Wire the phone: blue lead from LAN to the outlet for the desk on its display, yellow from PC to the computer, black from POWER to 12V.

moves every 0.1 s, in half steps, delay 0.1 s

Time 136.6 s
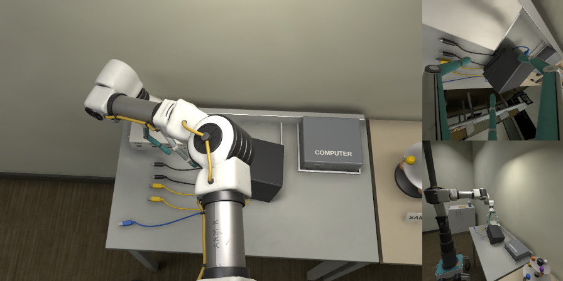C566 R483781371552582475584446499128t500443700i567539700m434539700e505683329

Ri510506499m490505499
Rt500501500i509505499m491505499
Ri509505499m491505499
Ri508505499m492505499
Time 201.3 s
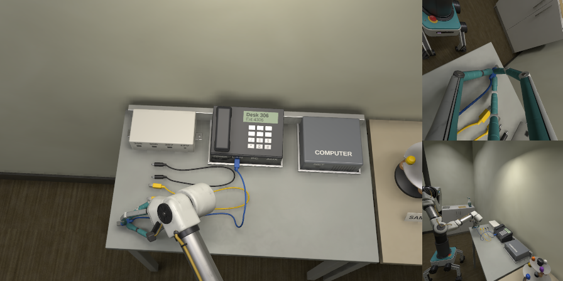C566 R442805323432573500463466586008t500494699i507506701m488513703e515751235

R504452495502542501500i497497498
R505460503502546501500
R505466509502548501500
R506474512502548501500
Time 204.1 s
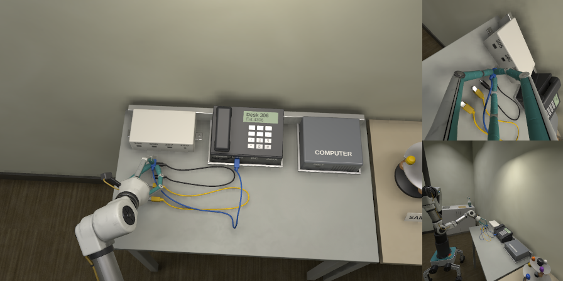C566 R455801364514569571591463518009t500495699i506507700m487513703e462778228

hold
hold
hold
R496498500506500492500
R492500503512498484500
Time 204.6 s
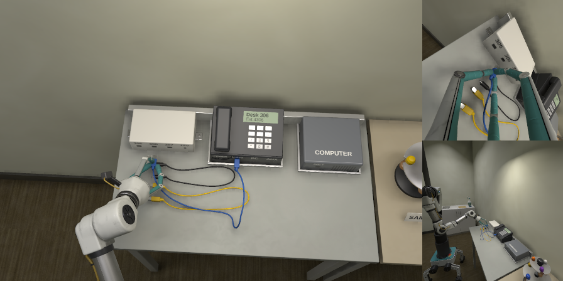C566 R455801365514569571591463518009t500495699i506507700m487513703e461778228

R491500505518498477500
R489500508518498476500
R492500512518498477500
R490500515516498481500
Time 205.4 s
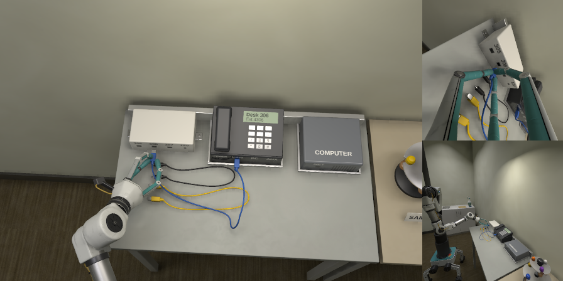C566 R455801368524554580582444513009t500495699i506507700m487513703e460779224

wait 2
R496498503501500498500
R497498505501498498500
R497498510
R499498511
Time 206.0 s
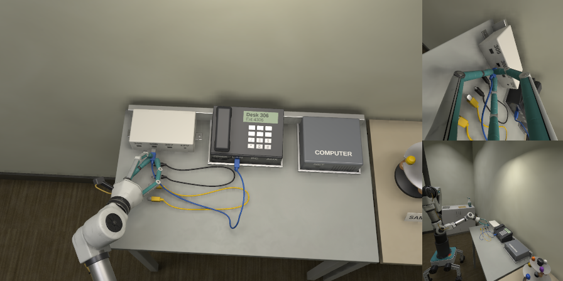C566 R454800369524554581582444513009t500495699i506507700m487513703e459778225

R498498513501500498500
R498496513
R498496513
R498496513e506496516
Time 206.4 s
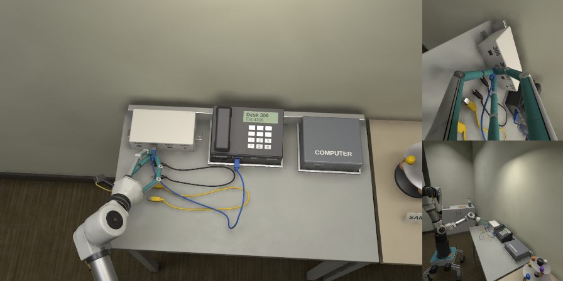C566 R454801371524553581581443513009t500495699i506507700m487513703e459778227

R498496513t500510496i502496499
R498498513t500514494i504494498
Rt500515494i506494498
Ri504495498
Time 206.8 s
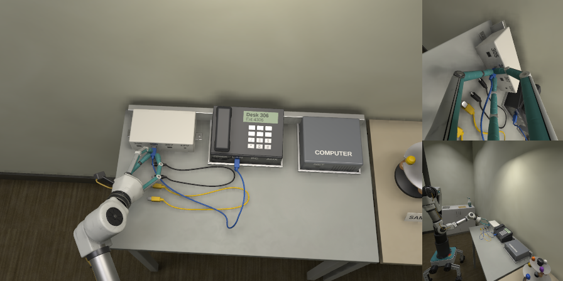C566 R455800373524553581581443513009t500495699i508504700m487513703e460778228

Rt500515494i499500500
Rt500515493i496503501
hold
hold
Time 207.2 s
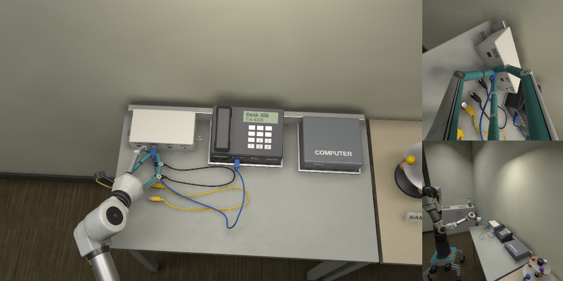C566 R455801373525554581581443513009t500497698i511502699m486513703e460778229

R498494504t500502500i499500500m508491497
R497496501t500499500i501499499m500499500
R498496499t500499500i502500499m499500500
Rt500499500i502500500m499501500
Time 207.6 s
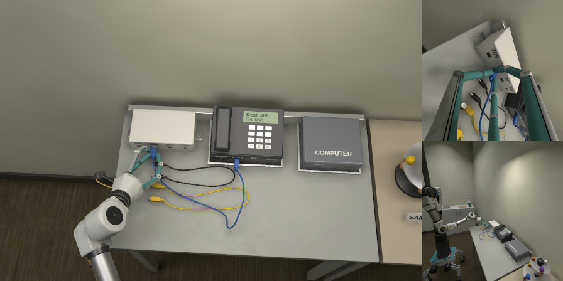C566 R454801373524553581581443513011t500496698i510502699m485514704e460778229

R497498496t500498500i503501500m499501499
Rt500497500i503502500m498501499
Rt500489501i507506500m495500498
Rt500484501i510509500m493500497
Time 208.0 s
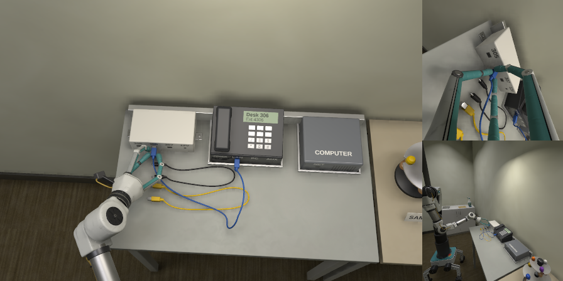C566 R454801373524553581581443513017t500493698i514504699m483516703e460778229

Rt500486501i507507500m496498497
Ri502503501
R499498497499498502500t500502501i496499501m505495500
R503498493501494507500m504497500
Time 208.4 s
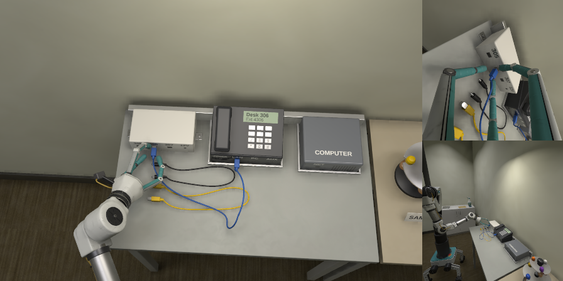C566 R454801373524553581581443513036t500477699i521512699m478514700e460778228

R510498489502490514500m504497500
R513500486504486520500
R512498484505484522500
R511498485505484522500i499500500
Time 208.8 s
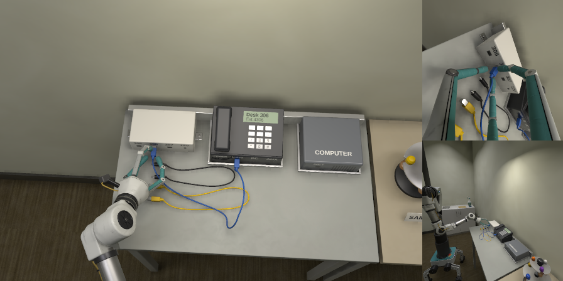C566 R455801371515554583585449517027t500480700i517510700m482510700e464778226

R508496488505488518500
R503498493
R500498496500496504500
hold
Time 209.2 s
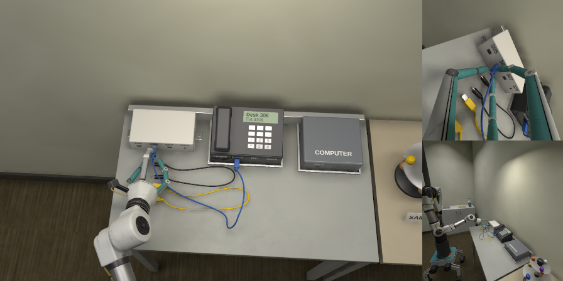C566 R456801370505553585588457522027t500481700i517510700m482510700e471778221

hold
hold
Rt500506500m504498500
Rt500507501m507496501
Rt500508500m507496500
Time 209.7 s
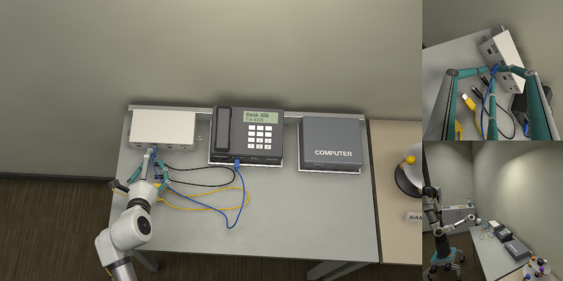C566 R456801370504553585588457522025t500482700i517510700m483510700e472777221

Rt500508500m509495500
Rt500506499m506497499
Rm504497499
Rt500505499m506496498
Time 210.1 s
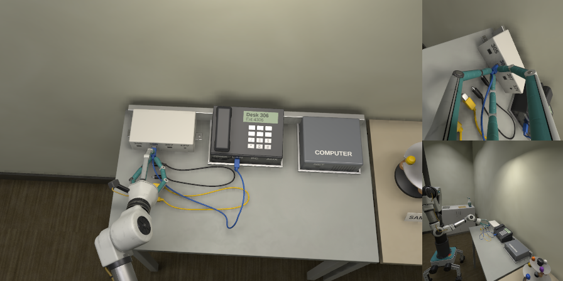C566 R456801370504553584588458522013t500491700i517510700m491506701e472777221

Rt500507498m509494497
Rt500509497m511492495
Rt500509496m512490494
Rt500510496m512489494
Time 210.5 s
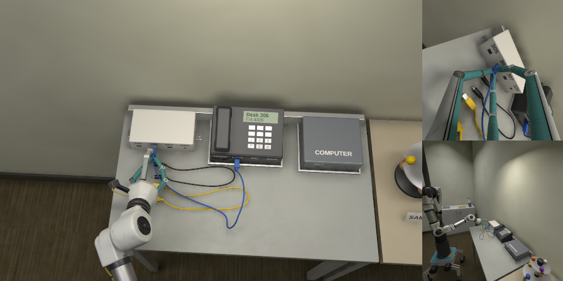C566 R456801370504553584588458522011t500493700i517510700m493506700e472777221

Rt500510496m511488494
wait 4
R498496499
hold
hold
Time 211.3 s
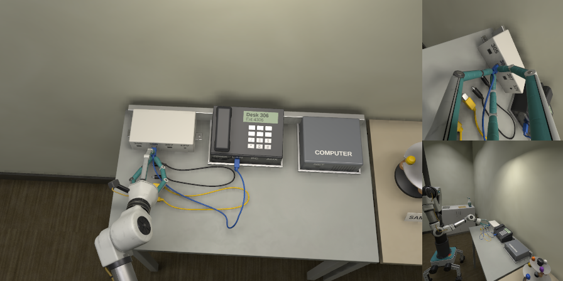C566 R456801370504553584588458522011t500493699i517510700m493506700e472777221

R498496504502500501500t500501500m503495499
R497496505m504493498
R497496510m506491497
R498498514t500505499m509490496
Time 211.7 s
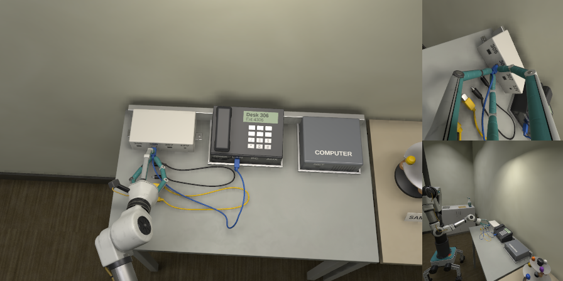C566 R456801370504553585588458522012t500491700i517510700m492504700e472777221

R499496517t500508498m512490496
R499496520t500512497m515491495
R498494523
R499494526e508494521
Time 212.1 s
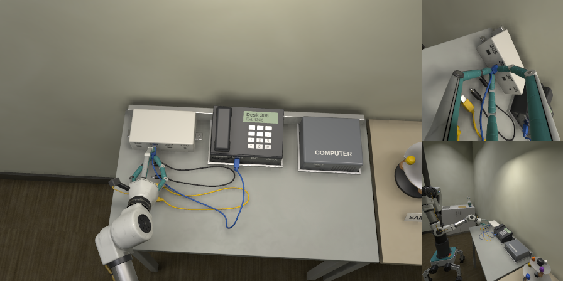C566 R457801371504553584588458522013t500491701i517510700m491503700e471777223

Rt500504498m505500499
Rt500506496m508500497
Rt500509495m511500496
Rt500512495m515499495
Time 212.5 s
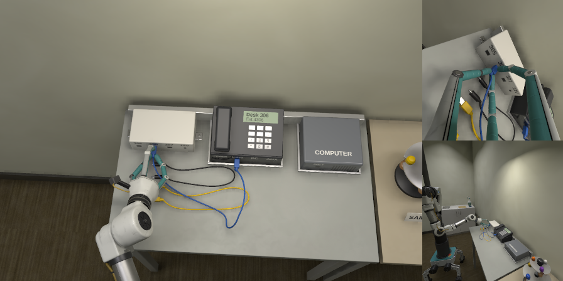C566 R457801372504554584588458522013t500491699i517510700m490504700e472777224

Rt500514496m519498495
Rt500514498m519498496
R498492513t500507499m510499499
R500494509t500499500m500499500
R500496504t500497499i501501500m499499499
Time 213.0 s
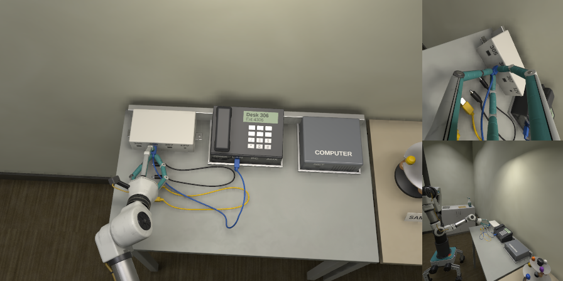C566 R456801372504554584588458522012t500493700i517510700m491506700e472777224

R500498500t500497499i502501500m498501499
R496500498t500498499i503502500m498502500
R497500496t500497500i503502500m498502500
Rt500488501i507504500m491507501
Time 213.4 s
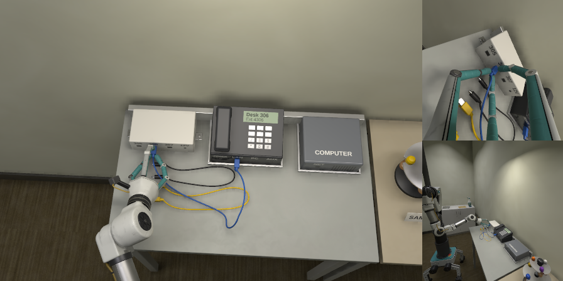C566 R456801372504553585588458522018t500489698i518511700m488505699e472777224

R499500497t500488501i505503500m489508500
Ri502501500m492505500
Ri499499500m498501500
Ri497498500
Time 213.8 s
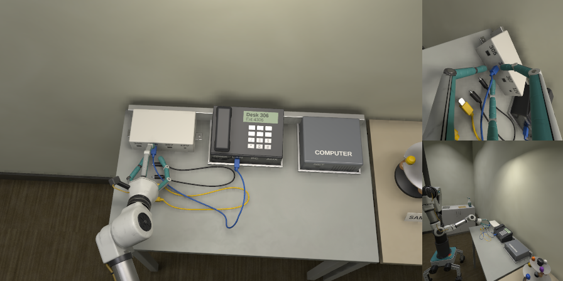C566 R456801372504553585588458522039t500477699i524515700m478513699e472777223

Ri497498500m501499500
hold
R499498497m501500500
hold
